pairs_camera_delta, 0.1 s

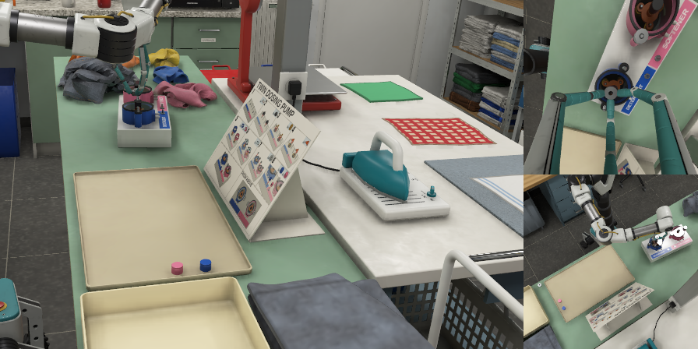R -378 -251 1987, -7 91 40, 99 2 11, 17, tips 0 -19 198, 17 10 199, -5 3 199. Base. Camera 752, 7 -91 -40

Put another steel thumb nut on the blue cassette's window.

position x=-4 y=-13 z=+50 rotation rx=+1.1 ry=-8.4 rz=-3.9 grip=-15 thumb thumb_x=+0 thumb_y=+7 thumb_z=-2 index index_x=-10 index_y=-7 index_z=-4 middle middle_x=+7 middle_y=-5 middle_z=-3
